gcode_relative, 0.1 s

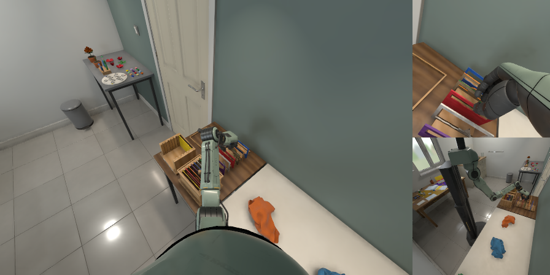R 722 84 140, 8 -6 -100, 82 -56 10, 12, tips 19 40 149, 31 71 150, 8 71 150, -13 48 80. Base. Head 17 47. Camera 106 23 889, 65 19 -74, 29 -96 0

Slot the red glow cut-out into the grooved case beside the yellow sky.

G91 G1 X0.0 Y-0.4 Z-5.5 A0.0 B0.0 C0.0 S12.4
